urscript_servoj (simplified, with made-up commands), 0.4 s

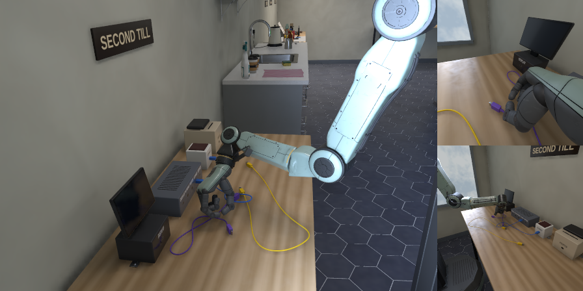R joints 23 14 81 45 -100 -51, 520 -17 39, -33 33 -88, 72 69 -1, 0, tips 22 44 129, 25 69 131, 8 53 89, -14 49 80. Torso joints 711. Base. Camera 228 865 668, 29 -88 -38, -96 -29 -5
servoj([0.4085, 0.2465, 1.4147, 0.7813, -1.7524, -0.8939])
rq_move(255)
set_thumb([0.022, 0.044, 0.129])
set_index([0.025, 0.069, 0.131])
set_middle([0.008, 0.053, 0.089])
set_ring([-0.014, 0.049, 0.080])
set_torso([0.711])
set_base([0.000, 0.000, 0.0000])

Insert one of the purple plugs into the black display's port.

servoj([0.3479, 0.2249, 1.4864, 0.6476, -1.7736, -0.7079])
set_thumb([0.023, 0.044, 0.129])
